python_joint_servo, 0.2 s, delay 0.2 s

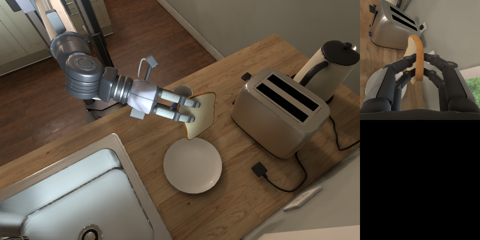R joints 2 143 178 63 -56 -35, 992 158 289, 57 73 -38, 68 -17 71, 5, tips 18 -10 146, 18 11 146, -18 9 146, -18 -11 146. Torso joints 961. Camera 1214 -4 711, -43 26 -86, 53 85 -1
arm.servo_j([0.026, 0.143, 0.178, 1.103, -0.984, -0.606])
arm.gripper.move(0.005)
arm.move_thumb(0.018, -0.010, 0.146)
arm.move_index(0.018, 0.011, 0.146)
arm.move_middle(-0.018, 0.009, 0.146)
arm.move_ring(-0.018, -0.011, 0.146)
torso.move(0.961)

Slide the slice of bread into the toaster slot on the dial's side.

arm.servo_j([-0.041, 0.136, 0.171, 1.078, -0.818, -0.268])
arm.gripper.move(0.003)
arm.move_thumb(0.018, -0.009, 0.146)
arm.move_index(0.018, 0.010, 0.146)
arm.move_middle(-0.018, 0.007, 0.146)
arm.move_ring(-0.018, -0.009, 0.145)
